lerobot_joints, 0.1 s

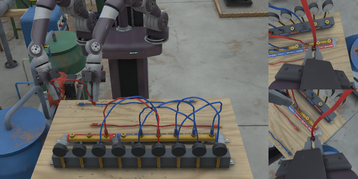R joints 19 37 0 105 51 36 -119, 528 -242 208, 34 37 -86, 84 -54 10, 13. L joints -34 37 10 85 -38 25 46, 554 -76 213, 50 -3 -86, -30 -94 -14, 13. Torso joints 737. Base. Camera 1737 240 1084, -82 -9 -57, -8 100 -5
{"right_j1.pos": 18.9, "right_j2.pos": 37.0, "right_j3.pos": -0.3, "right_j4.pos": 105.0, "right_j5.pos": 50.7, "right_j6.pos": 36.4, "right_j7.pos": -119.0, "right_grip.pos": 14, "left_j1.pos": -33.9, "left_j2.pos": 37.4, "left_j3.pos": 10.4, "left_j4.pos": 85.4, "left_j5.pos": -37.6, "left_j6.pos": 24.6, "left_j7.pos": 45.8, "left_grip.pos": 13, "t1.pos": 736.7, "forward.pos": 0.0, "left.pos": 0.0, "turn_left.pos": 0.0}

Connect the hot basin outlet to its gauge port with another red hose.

{"right_j1.pos": 19.3, "right_j2.pos": 40.1, "right_j3.pos": 3.1, "right_j4.pos": 103.5, "right_j5.pos": 66.0, "right_j6.pos": 36.2, "right_j7.pos": -130.8, "right_grip.pos": 0, "left_j1.pos": -33.6, "left_j2.pos": 44.0, "left_j3.pos": 11.4, "left_j4.pos": 76.5, "left_j5.pos": -43.7, "left_j6.pos": 22.6, "left_j7.pos": 55.0, "left_grip.pos": 0, "t1.pos": 736.7, "forward.pos": 0.0, "left.pos": 0.1, "turn_left.pos": 0.0}
